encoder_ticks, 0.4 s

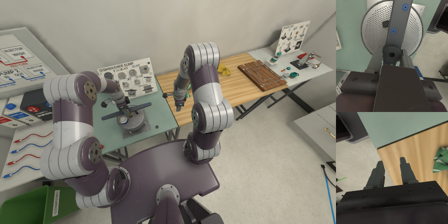R joints 9 17 34 107 0 23 90, 384 -242 1020, -1 0 -100, 98 -17 -1, 37. L joints -13 26 28 86 1 39 -79, 469 95 1047, -1 -1 -100, -100 1 1, 42. Torso joints 832. Base. Camera 6 -25 1691, 47 -18 -86, -36 -93 0
2155,2240,2433,3260,2050,2311,3076,37,1905,2349,2371,3028,2061,2493,1150,42,832,0,0,2048

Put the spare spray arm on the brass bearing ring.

2155,2240,2433,3260,2050,2311,3076,37,1905,2361,2378,3025,2062,2476,1149,32,832,0,0,2048
